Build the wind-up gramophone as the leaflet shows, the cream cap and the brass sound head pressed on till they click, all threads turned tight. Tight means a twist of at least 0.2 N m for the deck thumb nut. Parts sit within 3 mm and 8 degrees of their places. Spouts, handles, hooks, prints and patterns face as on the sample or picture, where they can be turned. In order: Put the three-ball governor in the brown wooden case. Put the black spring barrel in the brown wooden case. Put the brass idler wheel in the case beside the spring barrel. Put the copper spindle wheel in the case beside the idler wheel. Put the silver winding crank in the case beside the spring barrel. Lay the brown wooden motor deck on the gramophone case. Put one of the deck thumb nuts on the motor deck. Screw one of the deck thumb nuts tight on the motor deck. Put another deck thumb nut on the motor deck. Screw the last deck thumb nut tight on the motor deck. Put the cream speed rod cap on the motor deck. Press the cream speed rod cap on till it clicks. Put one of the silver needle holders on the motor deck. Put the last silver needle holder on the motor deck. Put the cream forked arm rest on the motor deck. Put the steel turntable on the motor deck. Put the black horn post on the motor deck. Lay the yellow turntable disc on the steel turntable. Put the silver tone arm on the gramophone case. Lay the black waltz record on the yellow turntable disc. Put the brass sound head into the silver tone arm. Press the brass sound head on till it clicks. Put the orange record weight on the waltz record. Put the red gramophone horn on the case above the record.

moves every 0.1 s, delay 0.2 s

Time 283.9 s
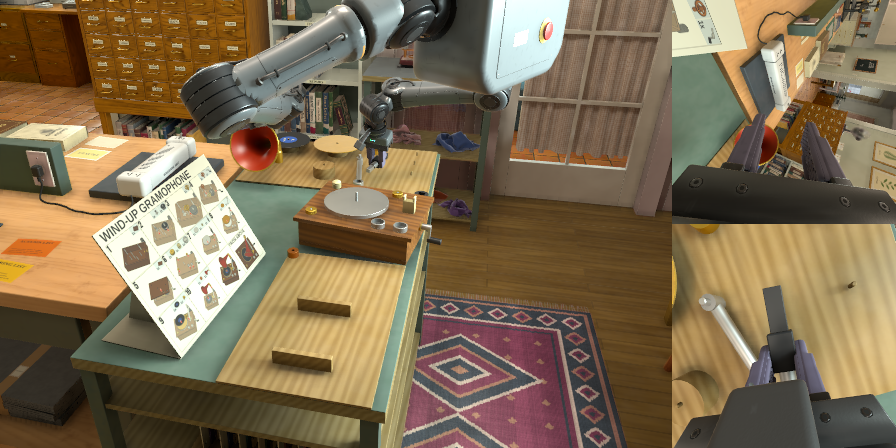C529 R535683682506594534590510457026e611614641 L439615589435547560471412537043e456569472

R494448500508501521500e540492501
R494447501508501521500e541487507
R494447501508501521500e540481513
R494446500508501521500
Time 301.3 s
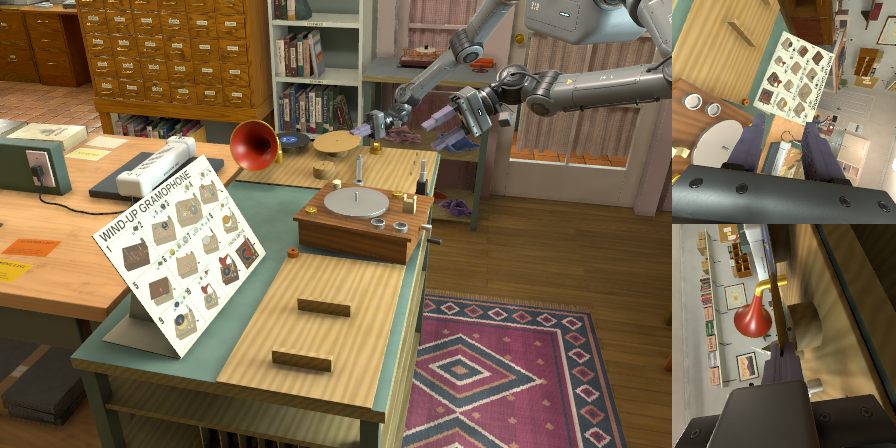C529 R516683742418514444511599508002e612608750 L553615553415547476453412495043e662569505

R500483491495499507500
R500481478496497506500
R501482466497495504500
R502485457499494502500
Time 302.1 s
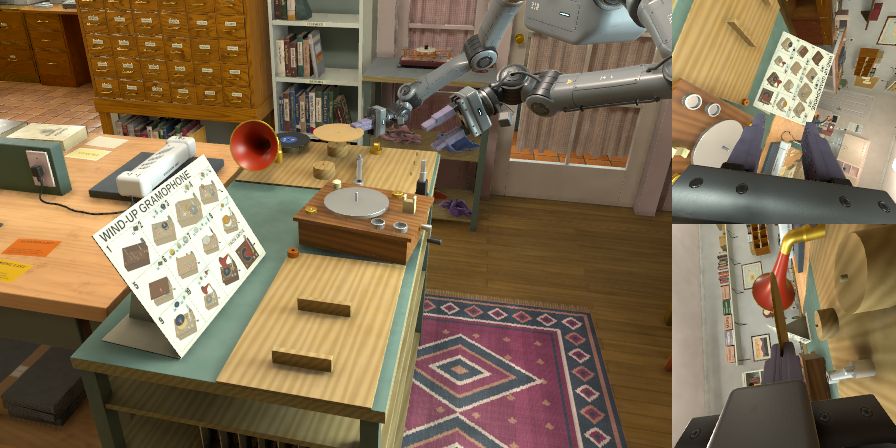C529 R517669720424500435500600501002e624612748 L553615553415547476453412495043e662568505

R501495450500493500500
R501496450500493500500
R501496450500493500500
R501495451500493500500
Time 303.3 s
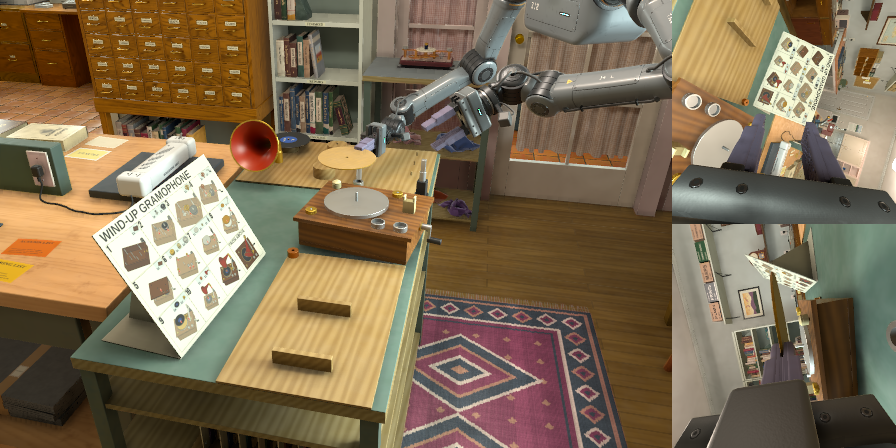C529 R519664654447500415500600500002e619620729 L553615553415547476453412495043e662569505

R501496451500493500500
R502496451500493500500
R502497452500494500500
R501501453500494500500
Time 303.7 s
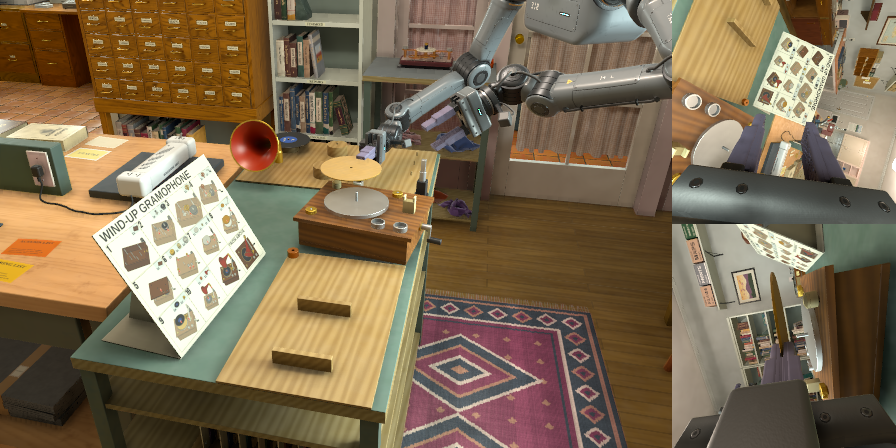C529 R519662632456500410500600500002e612620719 L553615553415547476453412495043e662569505

R501505456500494500500
R501506467500495500500
R501506479500497500500
R501504490
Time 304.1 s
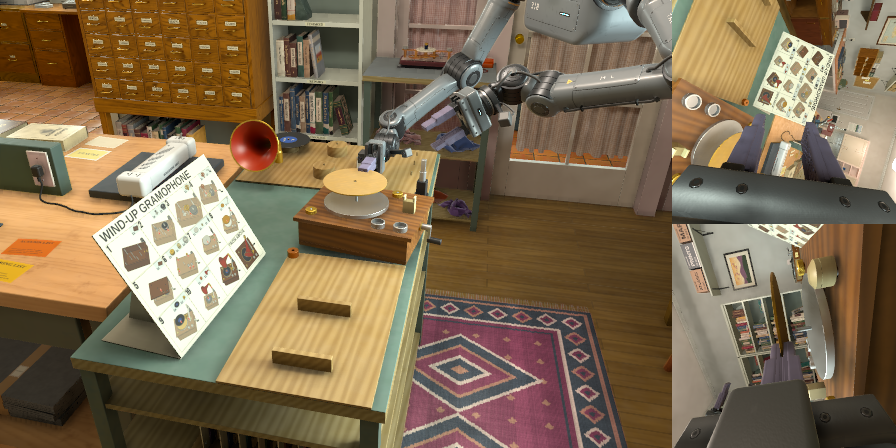C529 R520663612465499406499600500002e602618707 L553615552415547476453412495043e662569505

hold
hold
hold
R500502501
R500504501
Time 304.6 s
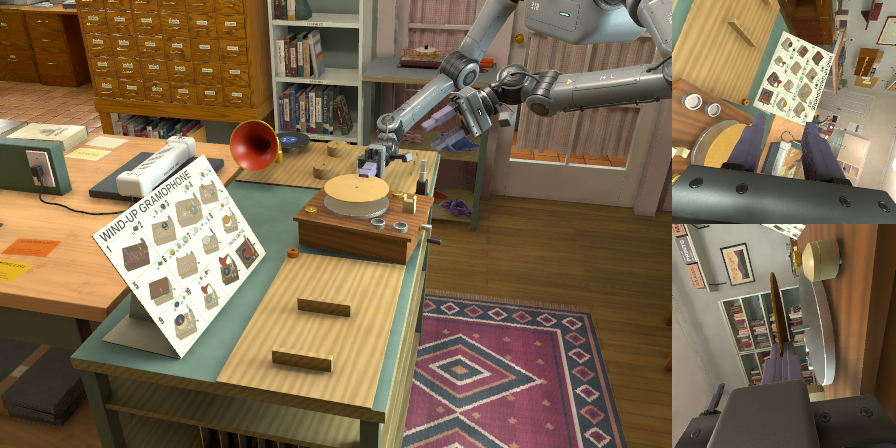C529 R520664608466500406500600500002e598616702 L553615553415547476453412495043e662569505

R500506500500500499500
R500507500
R501506500
R500505500
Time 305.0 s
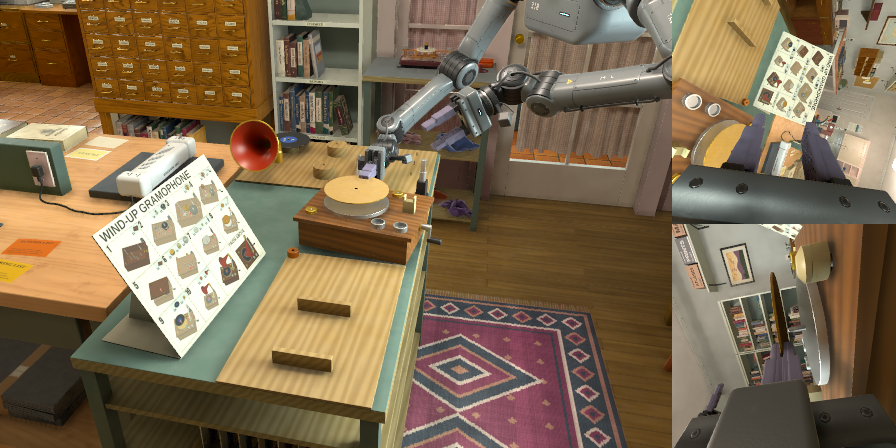C529 R520666609466500406500600500002e597616701 L553615553415547476453412495043e662568505

R500504500
R500502500
hold
hold
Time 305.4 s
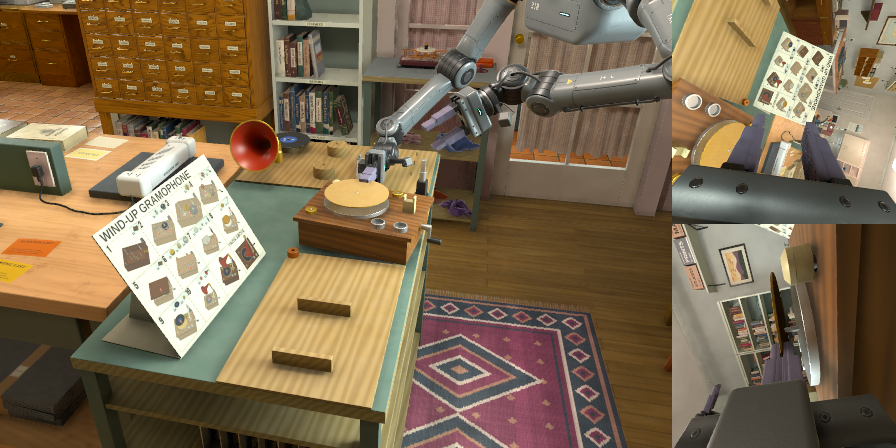C529 R521668608466500406500600500002e595615700 L553615553415547476453412495043e662568505

hold
R500501500501500500500
R500502500502500500500
R500503500503500499500
R500503501503500498500
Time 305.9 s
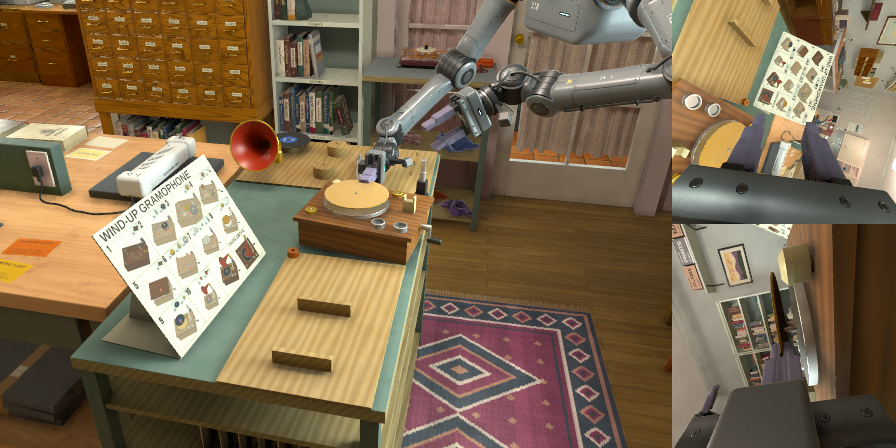C529 R521669608466501406501600501002e595615700 L553615553415547476453412495043e662568505

R500503501503500499500
R500502500502500499510
R500501499501500500508
hold
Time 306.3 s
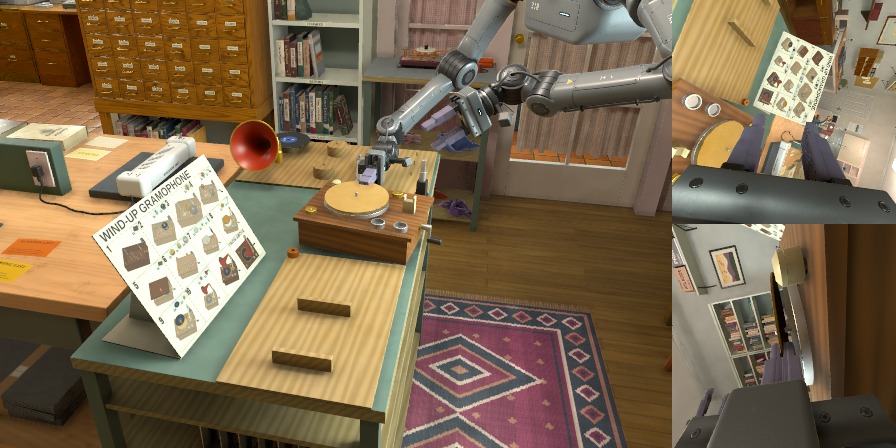C529 R521670609466506406502600505002e597616701 L553615553415547476453412495043e662568505

hold
R500499500
R500499502
R501500503
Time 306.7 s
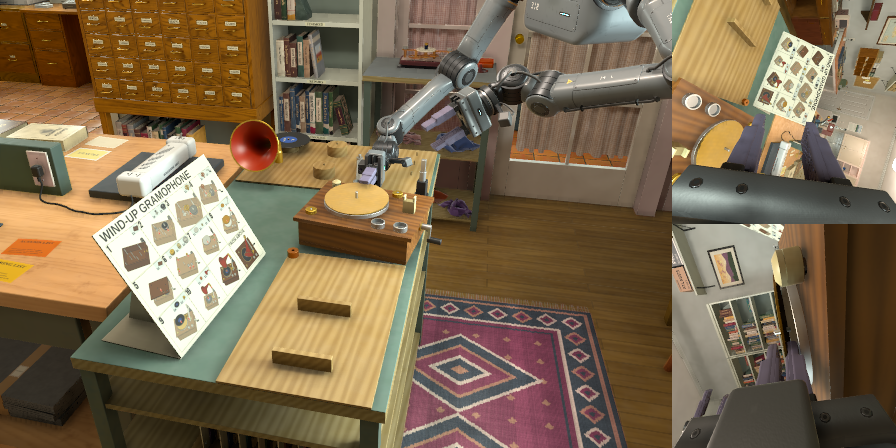C529 R521670609466506406502600506010e597616701 L553615553415547476453412495043e662568505

R502500506
R503500508
R503500509
R503499509
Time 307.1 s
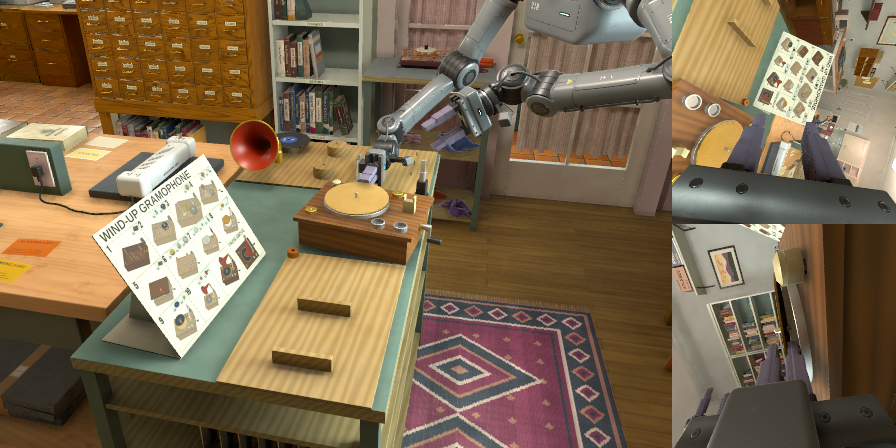C529 R521670610466506406502600506010e598616702 L553615553415547476453412495043e662568505

R503499509
R504500508
R503499506
R501500504
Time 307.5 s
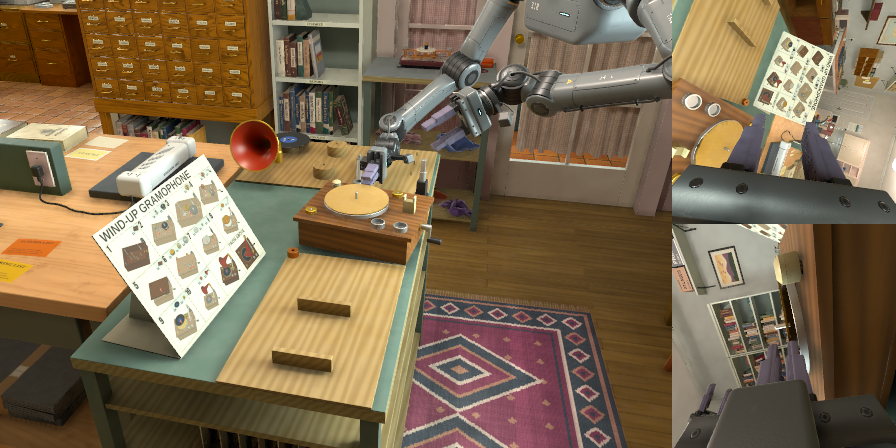C529 R523670614466506406502600506010e600617706 L553615553415547476453412495043e662568505

R500500502
hold
hold
hold
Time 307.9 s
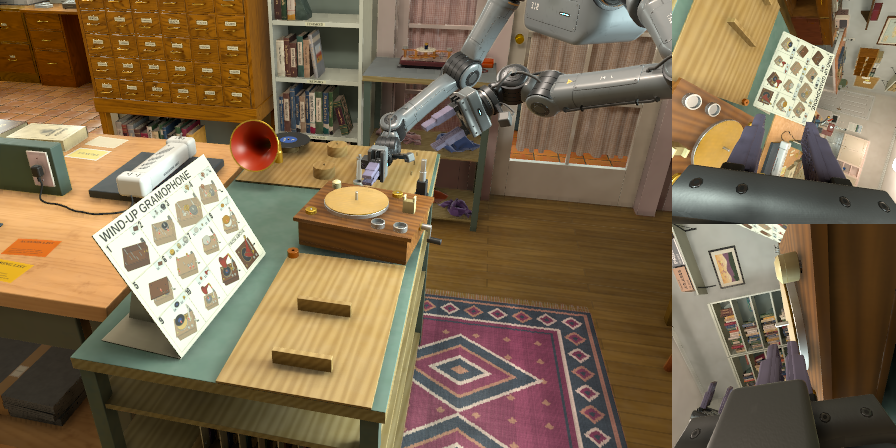C529 R523669616466506406502600506010e602618708 L553615553415547476453412495043e662568505

R500496501
R501492503500499500500
R502489506502497499500
R502487509505494498500e499498520
R503492514509488498500
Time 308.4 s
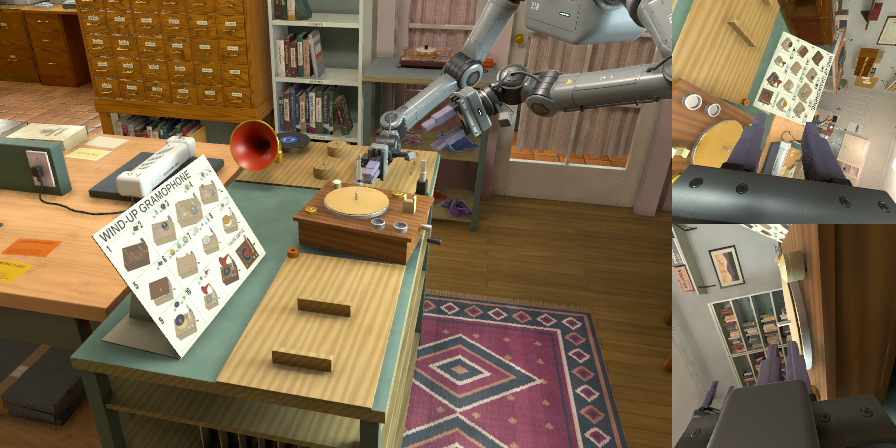C529 R523668616467506406502600506010e603618709 L553615553415547476453412495043e662568505

R503499519514482497525
R502504521517479498500
R502508523519477499500
R503511524519476500500
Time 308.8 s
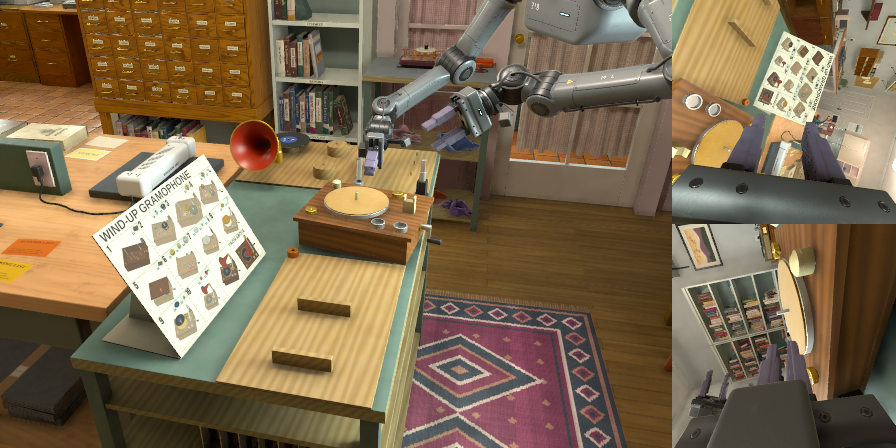C529 R525665622484520403503598520010e596614718 L553615553415547476453412495043e662569505

R502511526519476501500
R502510524518478503500
R502509522516480504500
R502508522515481504500
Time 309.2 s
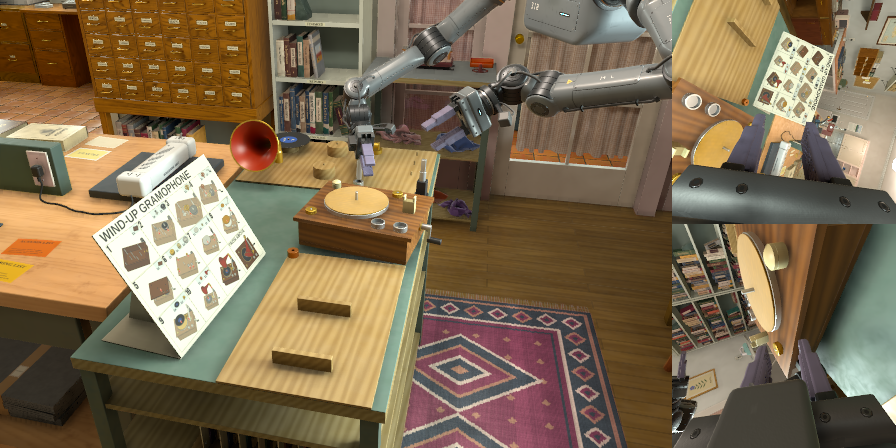C529 R526669632516546413492589546035e575599715 L553615553415547476453412495043e662569505

R499506521514482506500
R497505521513483507500
R499508524514481508500
R498509526515478510500
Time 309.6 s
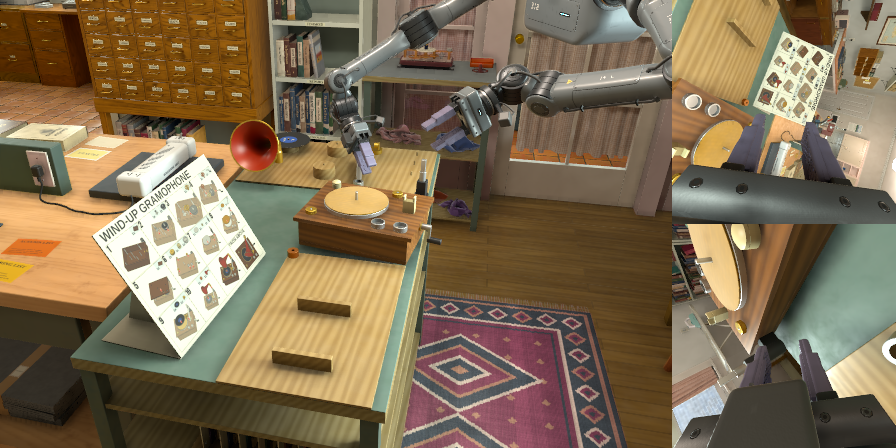C529 R526673642533566432471575559035e563584699 L553615552415547476453412495043e662569505

R497509527514477512500
R497510528514477513500e492486511
R496510529513477515500
R495509528511476516500
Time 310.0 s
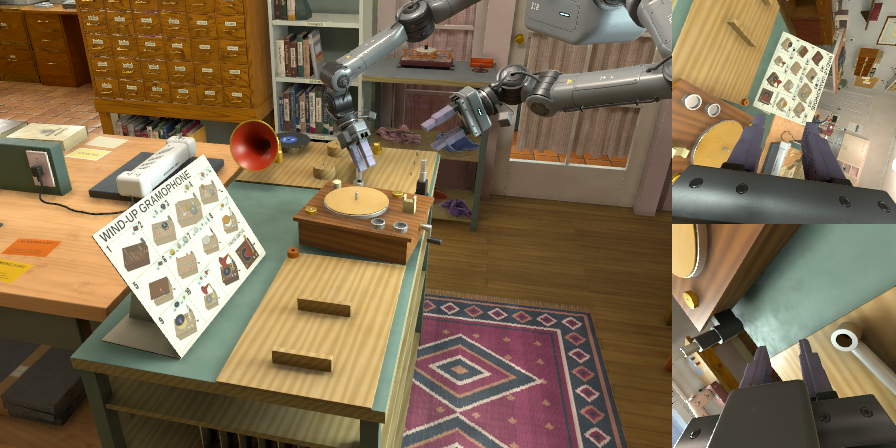C529 R525676653539582459442557559035e561578694 L553615552415547476453412495043e662569505

R494508527509476517500
R494508526508477517500
R494508526507478517500
R493507523505479517500
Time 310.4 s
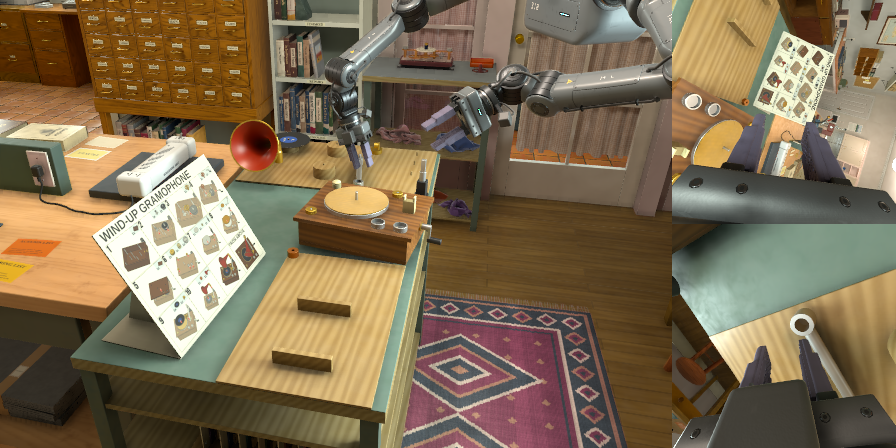C529 R523680665527595487413530540035e557572705 L553615552415547476453412495043e662569505

R495505518503483514500
R497504512501488510500
R498502505500494505500
R499500502500498502500
